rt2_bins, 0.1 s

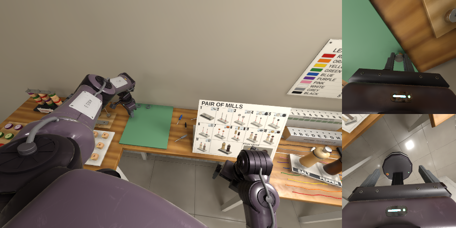R 372 -56 165, 0 0 -100, 0 -100 0, 110. L 491 597 39, 0 1 -100, 23 97 1, 23. Base. Head 33 49. Camera 121 46 755, 54 36 -76, 55 -84 0

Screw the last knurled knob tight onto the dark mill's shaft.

0 128 128 128 128 128 128 0 129 124 140 128 129 129 221 128 128 128 128 128
